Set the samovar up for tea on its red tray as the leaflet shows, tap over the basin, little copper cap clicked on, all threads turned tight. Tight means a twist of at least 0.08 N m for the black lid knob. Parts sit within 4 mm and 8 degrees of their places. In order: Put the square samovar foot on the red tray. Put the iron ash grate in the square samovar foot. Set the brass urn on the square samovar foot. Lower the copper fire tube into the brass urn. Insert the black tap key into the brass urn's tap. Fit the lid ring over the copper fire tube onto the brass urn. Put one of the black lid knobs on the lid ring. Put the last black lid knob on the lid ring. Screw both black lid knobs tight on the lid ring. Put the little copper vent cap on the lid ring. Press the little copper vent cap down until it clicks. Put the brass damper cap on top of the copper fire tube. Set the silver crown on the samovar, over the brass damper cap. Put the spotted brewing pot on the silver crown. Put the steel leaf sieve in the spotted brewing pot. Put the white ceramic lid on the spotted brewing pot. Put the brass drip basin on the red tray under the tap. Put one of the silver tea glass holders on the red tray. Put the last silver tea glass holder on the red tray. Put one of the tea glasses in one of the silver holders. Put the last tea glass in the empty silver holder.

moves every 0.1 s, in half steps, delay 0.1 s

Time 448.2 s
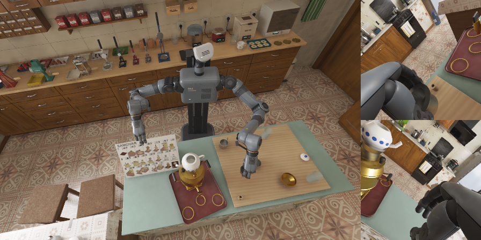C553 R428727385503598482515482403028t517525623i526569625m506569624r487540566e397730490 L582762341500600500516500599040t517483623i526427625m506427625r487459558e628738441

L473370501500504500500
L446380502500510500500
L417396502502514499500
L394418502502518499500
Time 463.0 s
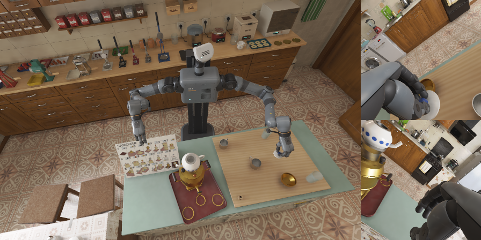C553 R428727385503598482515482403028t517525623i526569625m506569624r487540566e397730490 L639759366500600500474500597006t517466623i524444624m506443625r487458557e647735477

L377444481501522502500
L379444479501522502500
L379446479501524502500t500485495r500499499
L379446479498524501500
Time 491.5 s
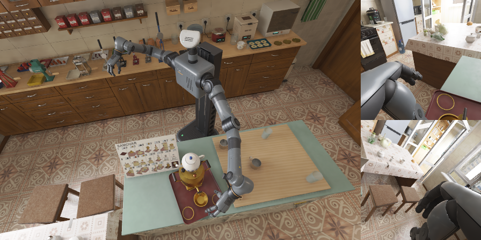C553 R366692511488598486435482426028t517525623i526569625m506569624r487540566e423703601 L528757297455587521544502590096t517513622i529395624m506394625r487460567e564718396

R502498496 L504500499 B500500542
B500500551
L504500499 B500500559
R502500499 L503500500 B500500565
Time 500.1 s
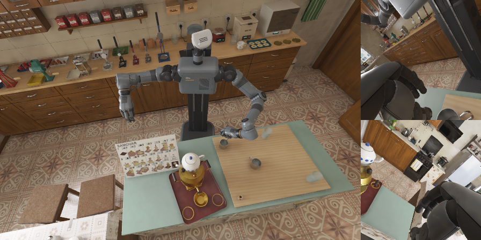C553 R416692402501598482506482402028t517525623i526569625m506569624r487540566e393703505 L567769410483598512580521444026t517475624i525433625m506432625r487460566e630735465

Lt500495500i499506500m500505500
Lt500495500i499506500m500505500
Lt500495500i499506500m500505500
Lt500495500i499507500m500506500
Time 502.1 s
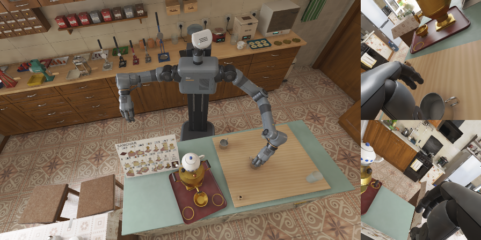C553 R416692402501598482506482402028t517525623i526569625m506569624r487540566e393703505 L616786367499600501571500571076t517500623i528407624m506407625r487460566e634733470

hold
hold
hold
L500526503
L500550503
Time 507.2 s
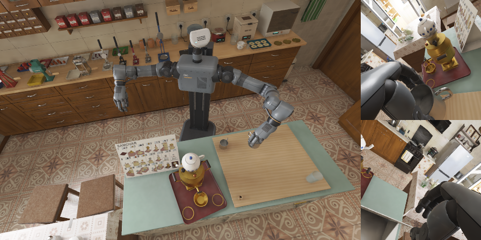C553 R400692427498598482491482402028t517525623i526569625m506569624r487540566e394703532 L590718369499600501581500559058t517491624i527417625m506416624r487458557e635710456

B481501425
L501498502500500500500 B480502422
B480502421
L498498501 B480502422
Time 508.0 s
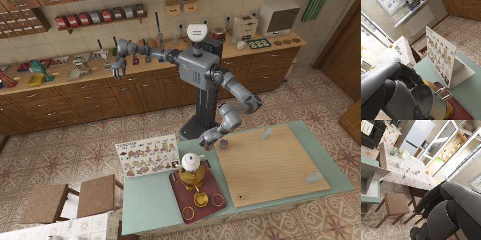C553 R379692506491598484449482416028t517525623i526569625m506569624r487540566e419703602 L523718370500600501599500517058t517491624i527417625m506416624r487458557e602709429

L502500499 B487501448
L502500499 B489501458
R500500497 B492501470
L503500498 B495501481
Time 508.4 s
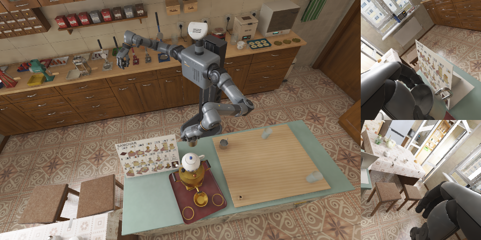C553 R380692535488598486436482425028t517525623i526569625m506569624r487540566e435703624 L501717378500600501600500501058t517491624i527417625m506416624r487458557e588709423

R501500494 B498500491
L503502498 B504500494
B515500488
B528500476
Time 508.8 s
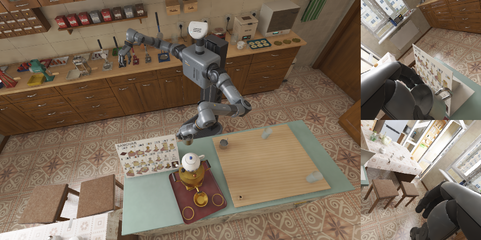C553 R381692541488598486433482428028t517525623i526569625m506569624r487540566e438703628 L497717380500600500600500497058t517491624i527417625m506416624r487458557e585710422

L489502496 B539499463
R488506497 B549498454
L489502499 B556497449
R495502504 B561497447
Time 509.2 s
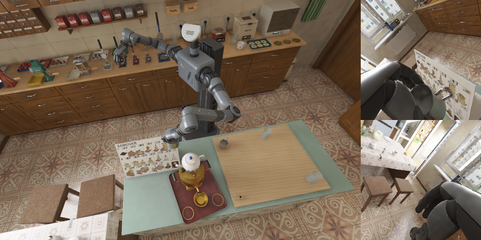C553 R368692545486598488427482434028t517525623i526569625m506569624r487540566e433703627 L469717374499600501599501488058t517491624i527417625m506416624r487458557e561710409

B564497446
Lt503480498r500499499 B564496446
B561496447
B556497453
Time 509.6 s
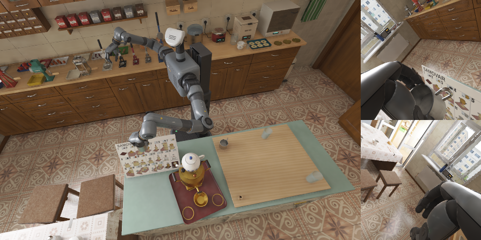C553 R348692558485598490417482447028t517525623i526569625m506569624r487540566e425703628 L420718372500600501596500473058t517491624i527417625m506416624r487458557e516709392

B549498462
B540498469
R509496498 L508496501 B529499476
L508496501 B517499487
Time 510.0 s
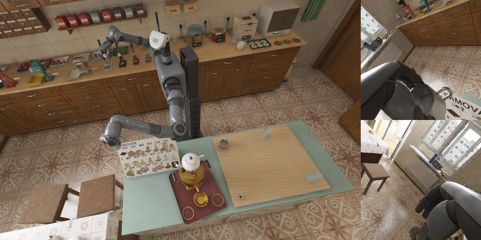C553 R332693570484598492411482458028t517525623i526569625m506569624r487540566e419703629 L380718377500600501592500460058t518491624i527417625m506416624r486457556e479709384

R507496499 L510496500e507494499 B509499500
B513499515
B528500533
R492504493 L496504495 B542501549
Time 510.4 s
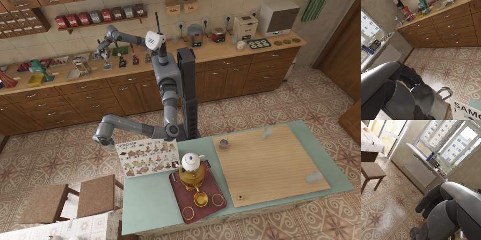C553 R328692570483598492411482459028t517525623i526569625m506569624r487540566e414703628 L374717377500600500591500459058t518491624i527417625m506416624r486457556e472709382

B548502556
B546502552
Lt501481498 B537501541
B521500524
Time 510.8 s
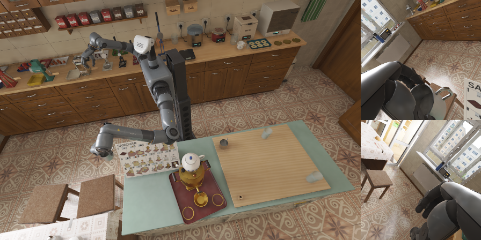C553 R301693541486598490418483446028t517525623i526569625m506569624r487540567e380703613 L375719357501600501596500473058t518491624i527417625m506416624r486457556e473709377

R517492512
R514494514 L509490511
hold
hold
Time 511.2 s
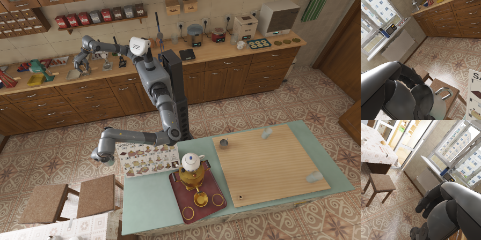C553 R297692532485598489420482442028t517525623i526569625m506569624r487540567e370702607 L379717352500600501597501478058t518491624i527417625m506416624r486457556e474709376

hold
hold
hold
hold
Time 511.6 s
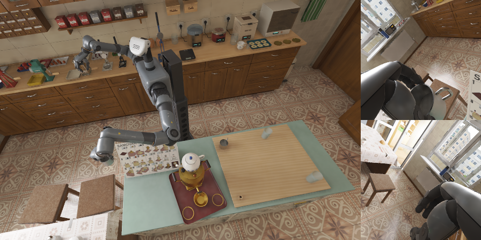C553 R296692533486598489420482443028t517525623i526569625m506569624r487540567e371703607 L377718352500600501597500477058t518491624i527417625m506416624r486457556e473709376

hold
Lt500481498
L509508493500490500500
L533520481500474500500
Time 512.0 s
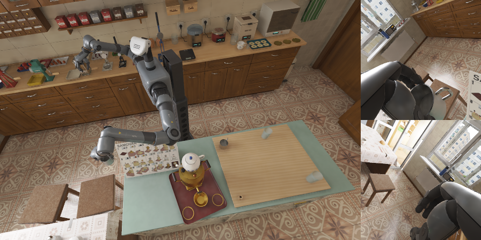C553 R296692533485598489420482443028t517525623i526569625m506569624r487540567e371703607 L377717352500600501597500477058t517491624i527417625m506416624r486457556e473709376

L559532468500454500500
L582546458500436500500
L594556448500424500500
L597560445500420500500
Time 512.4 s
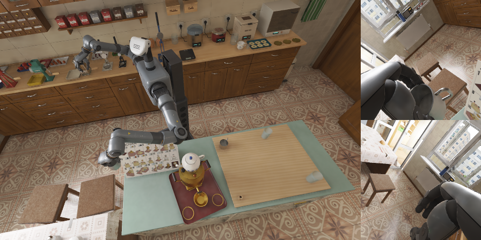C553 R296692533486598489420482443028t517525623i526569625m506569624r487540567e371703607 L389725346500600501600500509058t516491624i527417625m506416625r486457556e485715381

L597560445500420500500
L597560445500420500500
L597560445502418499500
L597560445502418499500
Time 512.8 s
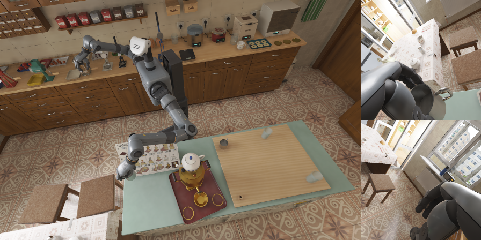C553 R296692533486598489420482443028t517525623i526569625m506569624r487540567e371703607 L410738334499600501577501564058t516491624i527417625m506416625r486457556e499725394

L597562445500420497500
L597562445500420497500
L597562445499418498500
L597562445499418498500
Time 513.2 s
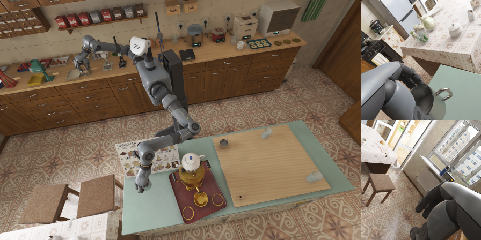C553 R296692533485598489420482443028t517525623i526569625m506569624r487540567e371703607 L431750322499600501526500597058t516491624i527417625m506416625r486457556e504730401

L594562445502420499500e484518500
L594564445502420499500e477514490
L596562444500418497500t503481498e466516483
L594562445499418498500e457514475
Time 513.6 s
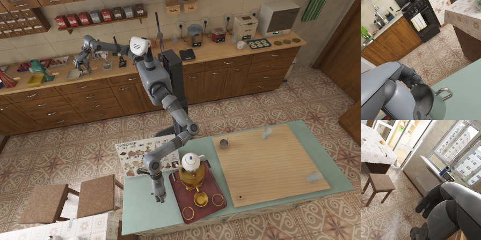C553 R296692533485598489420482443028t517525623i526569625m506569624r487540567e371703607 L453764310499600500466499594058t516491624i527417625m506416625r486457556e501735402

L594562445499420498500e448508467
L594562445500420497500e437500456
L585562450502426499500e429494449
L570560457502438499500e427484451
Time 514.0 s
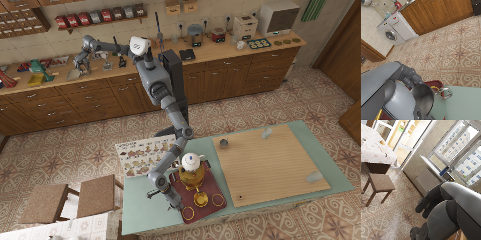C553 R296692533485598489420482443028t517525623i526569625m506569624r487540567e371703607 L474777298500600500418500558058t517491624i527417625m506416625r486457556e491737396

L558556464499448498500e427474451
L537554478499466498500e440480463
L517550492499484498500
L503532498
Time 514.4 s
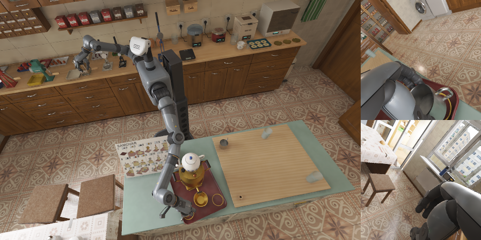C553 R296692533485598489420482443028t517525623i526569625m506569624r487540567e371703607 L488790290500600500403500523058t517491624i527417625m506416625r486457556e476733386

hold
hold
hold
Lt500481498m500508499
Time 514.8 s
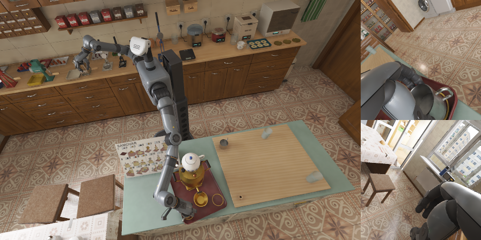C553 R296692533485598489420482443028t517525623i526569625m506569624r487540567e371703607 L488794290501600500402501521058t517491624i527417625m506416625r486457556e473733385

hold
hold
hold
L506508501
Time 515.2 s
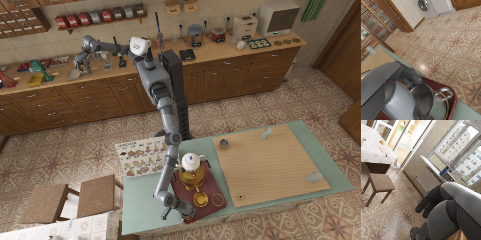C553 R296692533485598489420482443028t517525623i526569625m506569624r487540567e371703607 L488794290501600500402501521058t516491624i527417625m506416625r486457556e473733385

L513518500500498500500
L511520501
L507516499
L503514500
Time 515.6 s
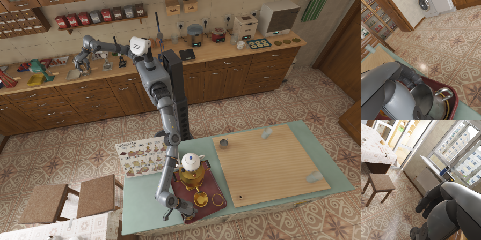C553 R296692533485598489420482443028t517525623i526569625m506569624r487540567e371703607 L490798290501600500402501520058t516491624i527417625m506416625r486457556e471733385

L500512500
L501508502
hold
Lt503481498
hold
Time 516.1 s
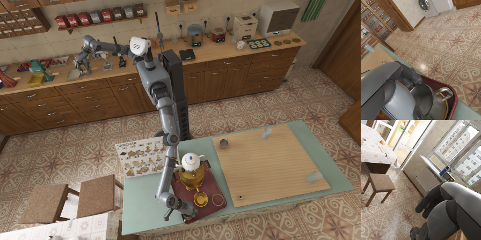C553 R296692533485598489420482443028t517525623i526569625m506569624r487540567e371703607 L490799290501600500402501520058t517491624i527417625m506415625r486457556e470733384

hold
Lt501490500i500505500m500505500
L500502500t499500500i500501500m500501500
L500500500t499501500i500499500m500499500
L500494500t500501500i500498500m500498500
L500474500t500502500i500498500m500498500
L500446500t500502500i500497500m500497500
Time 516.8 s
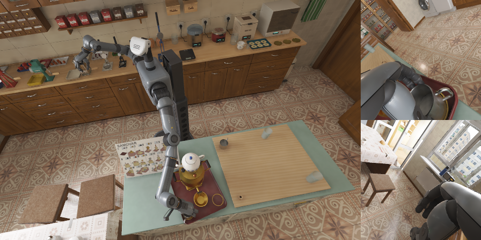C553 R296692533485598489420482443028t517525623i526569625m506569624r487540567e371703607 L490799290501600500402501520062t516493624i527415625m506413625r486457556e470733384

L500412500498500501500t500507500i501492500m500493500r500501504
L500386500i501493500m500494500r500503506
L500376500r500503507
L500374500t500501500r500501506
